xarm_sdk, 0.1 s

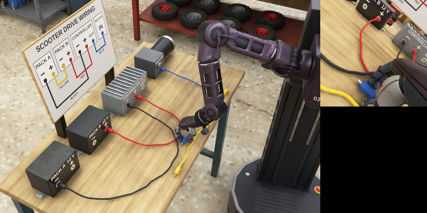R 280 -478 12, 6 -1 -100, -16 -99 0, 24, tips 13 21 104, 20 57 105, 6 57 105, -8 34 55, -18 33 50. Base. Camera 1221 -303 1072, -70 -21 -68, -28 96 0
arm.set_servo_cartesian([279.6, -478.0, 12.3, 179.9, -3.6, -9.5])
arm.set_gripper_position(248)
arm.move_thumb(12.5, 21.1, 104.1)
arm.move_index(19.9, 57.5, 105.1)
arm.move_middle(5.6, 57.1, 104.8)
arm.move_ring(-8.1, 33.8, 55.1)
arm.move_little(-17.7, 32.7, 49.9)
base.move(0.0, 0.0, 0.0)

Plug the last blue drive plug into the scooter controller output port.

arm.set_servo_cartesian([280.3, -478.3, 11.7, 180.0, -3.6, -9.5])
arm.set_gripper_position(256)
arm.move_thumb(12.6, 22.0, 104.1)
arm.move_middle(4.8, 57.2, 105.2)
arm.move_little(-17.5, 32.7, 50.0)
base.move(-0.1, 0.1, 0.0)
